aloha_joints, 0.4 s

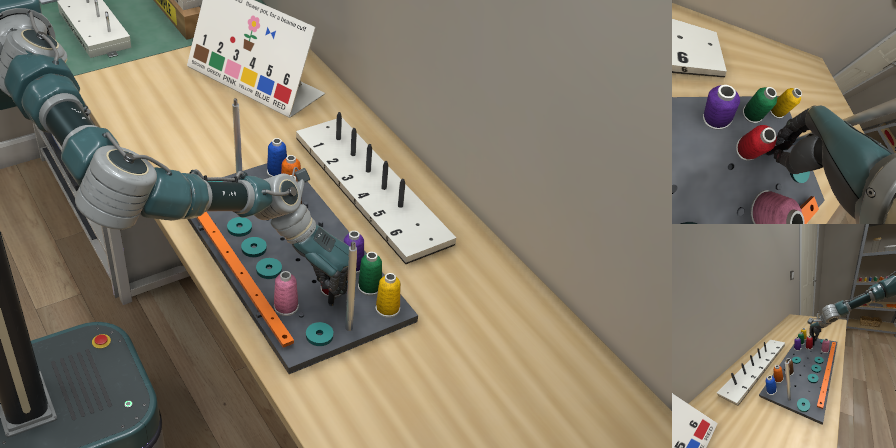R joints 62 86 -92 99 40 -48 84, 460 -514 873, -1 1 -100, 73 -69 -1, 5, tips 15 37 124, 24 57 126, 6 56 125, -10 41 64, -21 39 58. Torso joints 750. Base. Camera -129 -1621 2140, 35 66 -67, 89 -45 2
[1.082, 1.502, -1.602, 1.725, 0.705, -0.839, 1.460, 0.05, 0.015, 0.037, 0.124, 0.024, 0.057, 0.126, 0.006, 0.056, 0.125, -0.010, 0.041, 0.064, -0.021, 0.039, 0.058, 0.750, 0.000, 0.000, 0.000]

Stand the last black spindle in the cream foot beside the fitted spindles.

[1.166, 1.566, -1.490, 1.807, 0.845, -0.985, 1.302, 0.00, 0.015, 0.041, 0.123, 0.023, 0.054, 0.125, 0.006, 0.055, 0.125, -0.010, 0.041, 0.061, -0.021, 0.040, 0.055, 0.750, 0.000, 0.000, 0.000]
